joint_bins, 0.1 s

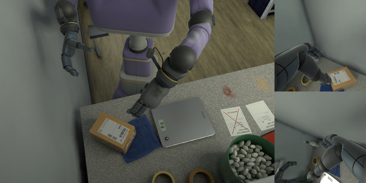R joints 26 12 -22 118 17 -76 123, 528 -90 444, 51 84 -19, 63 -51 -58, 83, tips 17 -11 104, 26 92 107, 7 92 107. L joints 57 12 -24 64 50 -74 16, 636 123 408, -11 -47 -87, -98 21 0, 68, tips 17 2 106, 26 -82 107, 7 -82 107. Torso joints 660. Camera 951 200 1001, -51 -12 -85, -18 98 -4

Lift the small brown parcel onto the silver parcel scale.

129 128 128 128 128 128 128 255 128 128 128 128 128 128 128 128 128 128 127 129 128 127 127 127 209 128 128 128 128 128 128 128 128 128 123
